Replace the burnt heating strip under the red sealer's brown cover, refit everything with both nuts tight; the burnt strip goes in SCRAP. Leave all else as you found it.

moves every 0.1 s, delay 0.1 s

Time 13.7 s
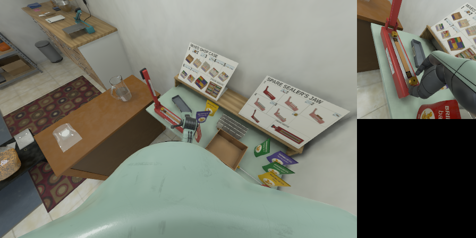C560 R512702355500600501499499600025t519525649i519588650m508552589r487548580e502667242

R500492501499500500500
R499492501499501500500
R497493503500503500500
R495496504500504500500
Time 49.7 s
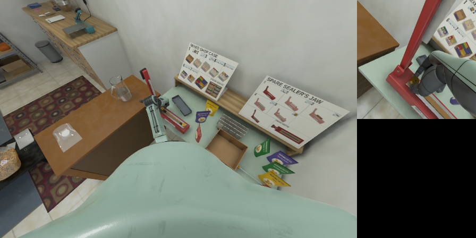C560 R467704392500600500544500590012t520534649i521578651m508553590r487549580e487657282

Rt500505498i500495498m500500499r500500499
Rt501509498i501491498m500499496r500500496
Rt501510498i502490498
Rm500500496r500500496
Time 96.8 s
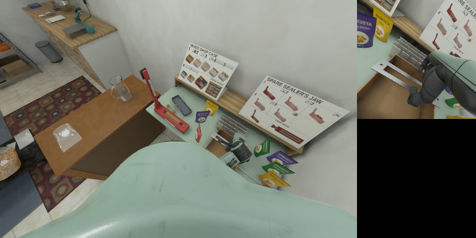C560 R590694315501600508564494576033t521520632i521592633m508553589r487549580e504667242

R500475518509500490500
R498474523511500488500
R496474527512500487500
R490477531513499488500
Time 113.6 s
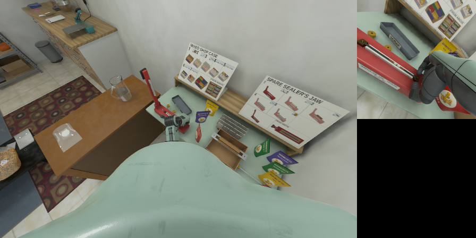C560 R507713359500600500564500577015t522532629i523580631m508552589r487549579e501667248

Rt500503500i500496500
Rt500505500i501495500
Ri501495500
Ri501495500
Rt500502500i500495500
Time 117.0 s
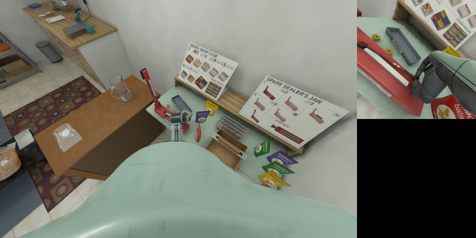C560 R512711365500600500551500586003t522540628i525570631m508554576r487551567e501667252

R500500501500500500500
hold
hold
hold
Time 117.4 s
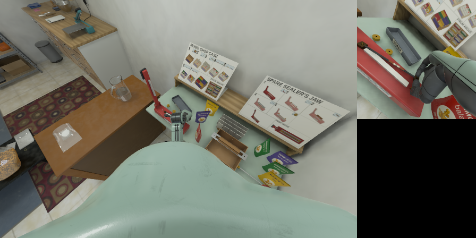C560 R512711365500600500551500586003t522540628i525570631m508554576r487551567e501667252

hold
R500501499t501505498i501494497
R499502499t500501499i500498499
R499503499t500499500i500501500
hold
Rt500498501
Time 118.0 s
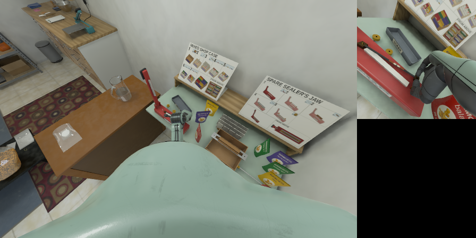C560 R511711365500600500551500586004t522540627i525572631m508554576r487551567e501667252

Rt500497501i500500499
Rt501494501i500503499
Rt501489502i499509499m500499505r500498504
Rt501487504i499510500m500498509r500497507
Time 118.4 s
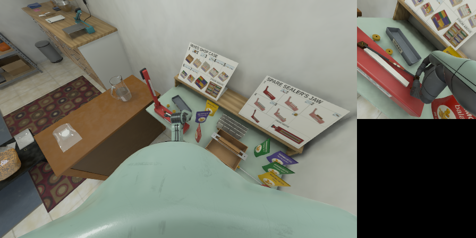C560 R512711365500600500551500586009t522537627i524576630m508554577r487551568e501667252

Rt501488503i499505500m500498509r500497508
Rm500500507r500499507
Rt502492502m500500504r500500505
R498502498m500500503
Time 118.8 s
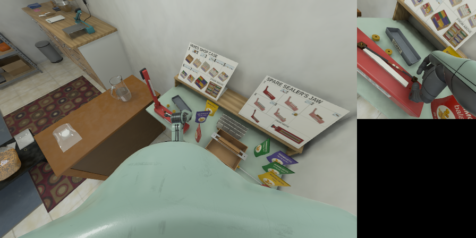C560 R512711365499600500551500586017t521530627i523581630m508552588r487548578e501666252

R498496498
R496491499
R494489501t501497502
R491490505t500505499
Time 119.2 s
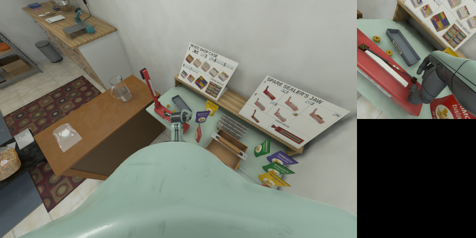C560 R511708365500600500551500586023t523524630i523581630m508552589r487548579e501666253

R484495511t499507499
R475500516t499506499
R466501521
R461501524
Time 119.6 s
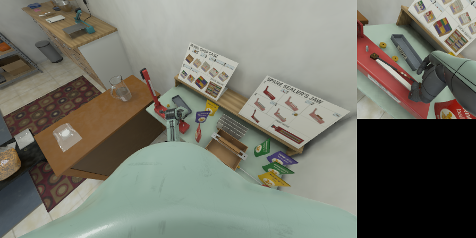C560 R500707372500600500552500586016t522532629i523581630m508552589r487548579e499665260

R459501525
R459501525r500500501
R463501524
R468501520
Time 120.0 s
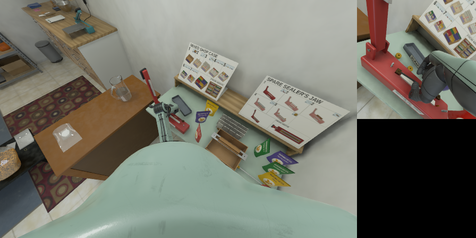C560 R482707383500600500552500586015t522532629i523581630m508552589r487548580e493662272

R475500515
R482500510
R491500505
hold
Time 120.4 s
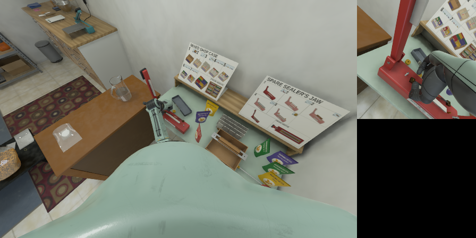C560 R474708387500600500552500586015t522532629i523581630m508552589r487548580e489659278

hold
hold
hold
R500505500
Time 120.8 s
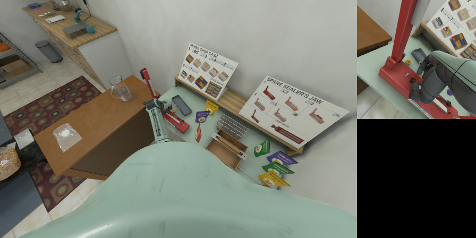C560 R474708387500600500551500586015t522532629i523581630m508552589r487548580e489659278

R500509500500499500500
R500509500
R500507500
R500507500
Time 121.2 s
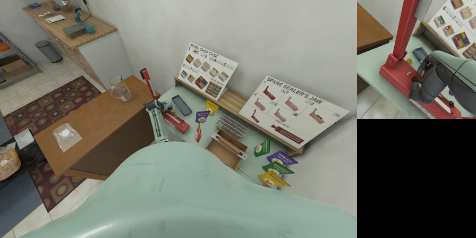C560 R474711387500600500551500586015t522532629i523581630m508552589r487548580e489659278

R500506500
R500504500
hold
hold
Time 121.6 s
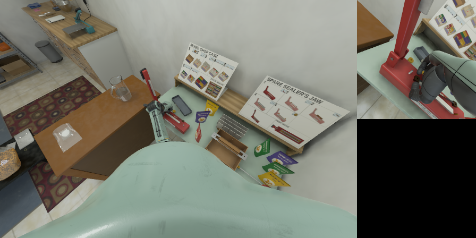C560 R474713388500600500551500586015t522532629i523581630m508552589r487548580e489660278

Rt500501500i500499501
R500500500t500504500i500496501
Ri500495500
Rt500504500i500495500
Ri500495500
Ri501495500
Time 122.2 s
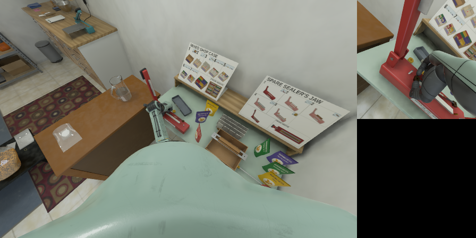C560 R474713387500600500551500586008t522537629i524575630m508552589r487548580e489660278

Rt500502500i501495500
Rt500502500i501495500
Rt500499500i499500500
Rt500502498i500498498m500500499r500500498
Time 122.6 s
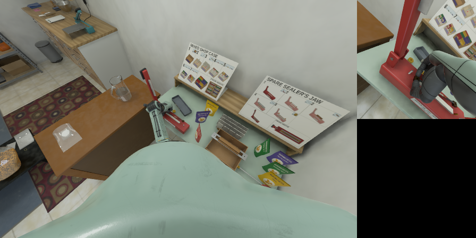C560 R474713388500600500551500586005t522538629i524571631m508552589r487548580e489660278

Rt501506497i501495497m500500496r500500496
Rt501508496i501493496
Rt501506497m500500496r500500496
Rt501507498i502491497m500500496r500500497
Rm500500496r500500497
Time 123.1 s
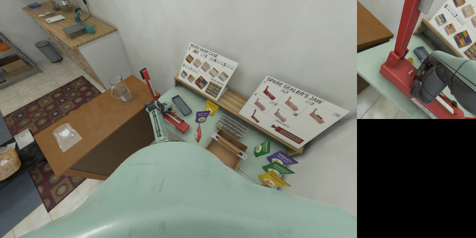C560 R474713387500600500551500586002t522540627i524570630m508552584r487548575e489660277

Rm500500496r500501497
Ri501492496m500500496r500501497
hold
R500497500m500501497r500501497
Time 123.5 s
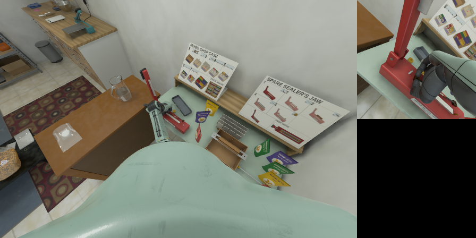C560 R474713388500600500551500586002t523540628i525570631m508552579r487549571e489660278

R500493499
R500490499
R500490500m500501499r500502499
R500493502500501500500
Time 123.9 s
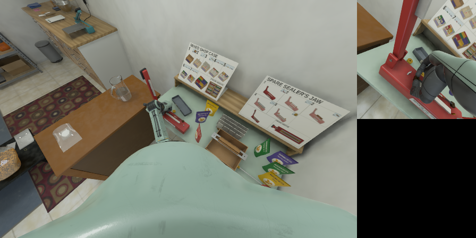C560 R474710387500600500551500586003t523540628i525570631m508553577r487550568e489659278

R502496504500503500500
R505499508500507500500
R508502511500510500500
R508505510500510500500
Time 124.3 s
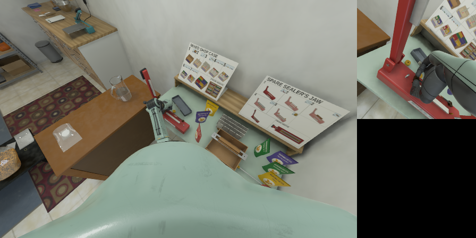C560 R475709390500600500557500582003t522539628i525569631m508554576r487552568e488658282

R506506508500508499500
R503506504500505499500
R501505501
R501505500
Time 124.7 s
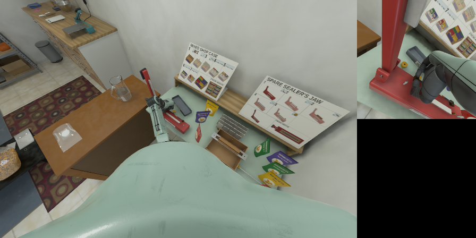C560 R477711393500600500565500576003t522540628i525570631m508554576r487552568e487656286

R501505500500500500500
hold
hold
R500500500500500500500
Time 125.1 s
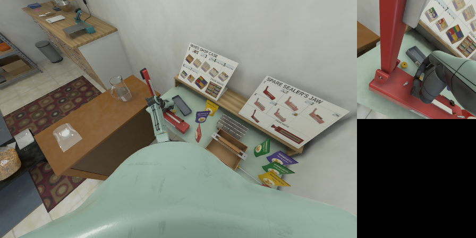C560 R478711394499600500566500575003t522539628i525570631m508554576r487552568e487656286

hold
hold
hold
hold
R500501500t501505498i501494497
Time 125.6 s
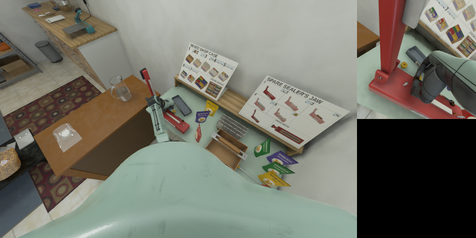C560 R478711394499600500566501575003t522539628i525569631m508554576r487552568e487656286

R500503499t500501499i500499499
R500504498500500499500t500499500i500501500
hold
Rt500498501
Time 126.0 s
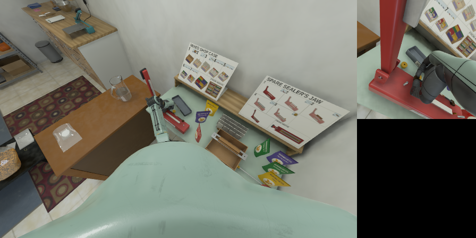C560 R478711394500600500566500575004t523540627i524572631m508554576r487552568e487656286

Rt500497501i500500499
Rt500494501i500503499
Rt500492502i500504500
Rt500492502i500504500
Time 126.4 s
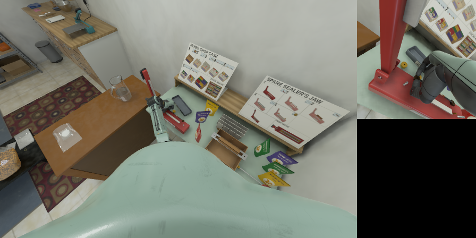C560 R478711394500600500566500575008t523537626i524574630m508554576r487552568e487656286

Rt499492503i499501500
hold
R500503498t499494503i500499500
R500501498t499494503
R500497498
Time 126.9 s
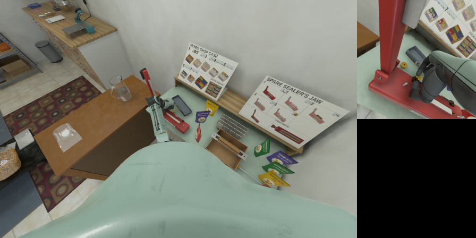C560 R478711394500600500566500575012t523533627i524575630m508554576r487552568e487656286

R500493498
R500491499
R500492500t500504499i499502500m500499505r500498504
R500496501t500506499m500500507r500499506
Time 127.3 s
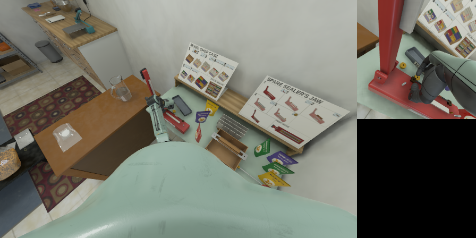C560 R478707393500600500566500575017t522529630i524575630m508554576r487552568e487656285

Rt501506499m500500507r500499506
Rt500503500m499500507r500499506
Rm499499506r500498505
R501499498i500497500m500499505r500498504
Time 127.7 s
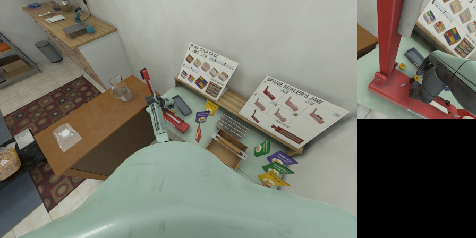C560 R478707393500600500566500575011t522535629i523577631m508553586r487550576e487656286

R506500494t500504500i501495500
R512501490i501495500m500500501
R518500485500499500500t500504500i500495500
R523500481i500497500
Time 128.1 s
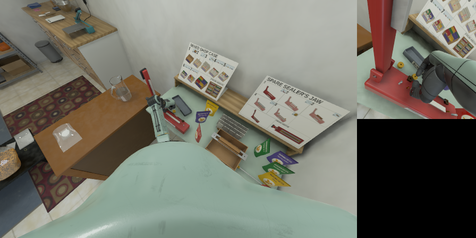C560 R481707390500600500565500576004t522539629i524572631m508552589r487548579e490658281

R526501478
R525501478t500503500
R520501483500499500500t500500499i500498499
R514501488i500499500
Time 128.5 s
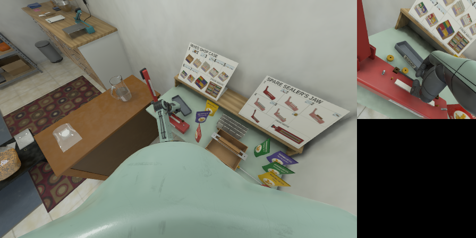C560 R492707381500600500565500576001t522541629i524570631m508552589r487548579e495663271

R507501494t500499500
Rt501504499i501497499m500500499r500501499
Rt500502500i500501500m500500501r500500501
Ri500501500m500500501r500500501
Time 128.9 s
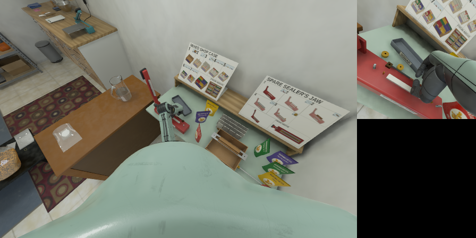C560 R495707379500600500564500577000t523543628i525568630m508552589r487548579e496663269

R500501500t500500501
R500504500
R500507500
R500507500
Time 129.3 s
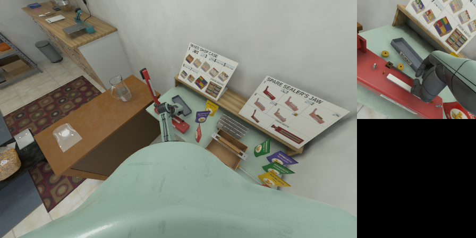C560 R495709379500600500564500577000t522543629i525570631m508552590r487548580e496663269

R500506500
R500506500
R500505500
R500503500
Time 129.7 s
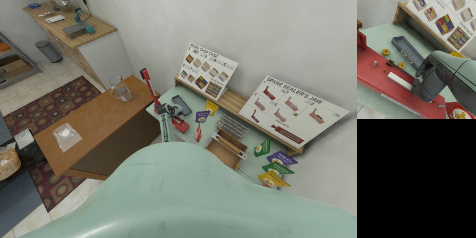C560 R495711379500600500564500577000t522543629i525570631m508552590r487548580e496663269

hold
hold
Rt500503500i500498500
Rt500505500i500495500
hold
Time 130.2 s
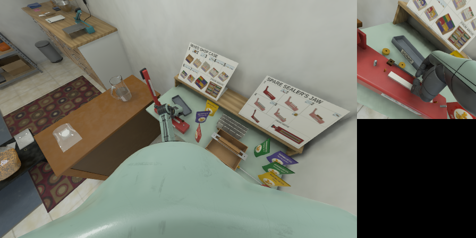C560 R495712379500600500564500577000t522546629i525568631m508552590r487548580e496663268

Rt500504500i501495500
Rt500503498i500497498m500500499r500500499
Rm500500497r500500498
Rt501504498i501496498m500500497r500500497
Rm500500497r500501497
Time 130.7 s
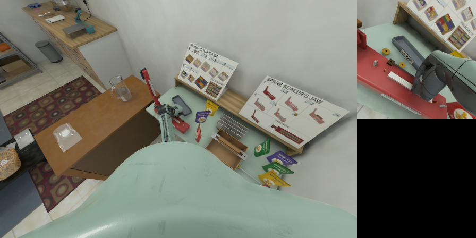C560 R495712379500600500564500577000t522548628i525565630m508552588r487548578e496663269

Rm500500498
hold
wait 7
R500499500
R500496500
